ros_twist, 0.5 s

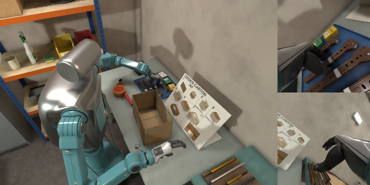R 549 -278 1010, 76 22 -61, 59 13 80, 70, tips 15 4 125, 21 89 125, 4 90 125. L 517 421 810, -2 -1 -100, -91 -41 2, 34, tips 15 -22 124, 21 -71 126, 4 -72 126. Base. Camera 369 -682 1795, 1 72 -70, 100 -3 -2

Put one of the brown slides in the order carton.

right_twist: {linear: {x: 0.000, y: 0.000, z: 0.000}, angular: {x: 0.00, y: 0.00, z: 0.00}}
right_gripper: {position: 0.071}
right_thumb: {thumb_x: 0.000, thumb_y: 0.000, thumb_z: 0.000}
right_index: {index_x: 0.000, index_y: 0.000, index_z: 0.000}
right_middle: {middle_x: 0.000, middle_y: 0.000, middle_z: 0.000}
left_twist: {linear: {x: 0.000, y: 0.000, z: -0.014}, angular: {x: 0.00, y: 0.00, z: 0.00}}
left_gripper: {position: 0.024}
left_thumb: {thumb_x: 0.000, thumb_y: -0.012, thumb_z: -0.001}
left_index: {index_x: 0.000, index_y: 0.014, index_z: 0.000}
left_middle: {middle_x: 0.000, middle_y: 0.012, middle_z: 0.000}
cmd_vel: {linear: {x: 0.000, y: 0.000}, angular: {z: 0.000}}
